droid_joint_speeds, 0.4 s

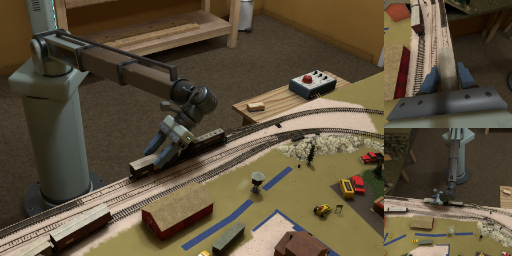R joints 40 101 265 265 -52 -100 -95, 705 -771 1051, -55 -55 -63, -71 70 0, 47. Camera 929 -1699 1821, -10 81 -57, 99 16 4

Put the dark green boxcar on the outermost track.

[0.00, 0.03, 0.003, 0.003, 0.00, -0.02, -0.02, 0.50]
